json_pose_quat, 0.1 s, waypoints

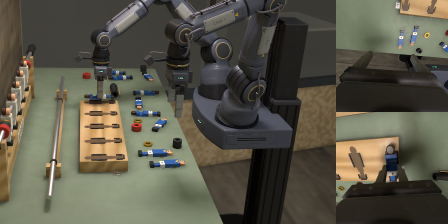R 552 -124 76, 2 9 -100, 0 -100 -9, 29. L 354 406 236, 0 0 -100, 0 -100 0, 110. Base. Camera 638 1759 779, -18 -91 -38, -98 17 6
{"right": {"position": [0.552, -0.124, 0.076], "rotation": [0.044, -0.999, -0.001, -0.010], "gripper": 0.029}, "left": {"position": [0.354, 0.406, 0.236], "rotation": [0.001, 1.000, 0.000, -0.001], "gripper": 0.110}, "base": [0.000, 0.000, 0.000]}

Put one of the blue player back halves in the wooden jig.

{"right": {"position": [0.555, -0.123, 0.066], "rotation": [0.042, -0.999, 0.000, -0.010], "gripper": 0.000}, "left": {"rotation": [0.000, 1.000, 0.000, 0.000]}, "base": [0.000, 0.000, -0.001]}
